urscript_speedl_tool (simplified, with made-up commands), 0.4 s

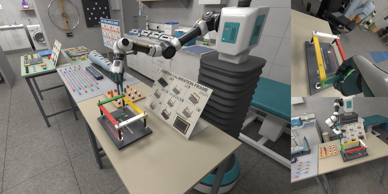R -173 436 915, 0 100 3, -17 3 -99, 9, tips 16 36 124, 22 62 123, 4 58 121, -10 40 66, -21 39 59. Base. Camera 1466, -2 52 86, 100 4 0

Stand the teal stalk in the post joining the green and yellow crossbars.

speedl(in_tool([0.000, 0.001, 0.014, 0.00, 0.00, 0.00]), a=5)
rq_move(255)
set_thumb([0.000, 0.000, 0.000])
set_index([0.000, 0.000, 0.000])
set_middle([0.000, 0.000, 0.000])
set_ring([0.000, 0.000, 0.000])
set_little([0.000, 0.000, 0.000])
set_base([0.000, 0.000, 0.000])
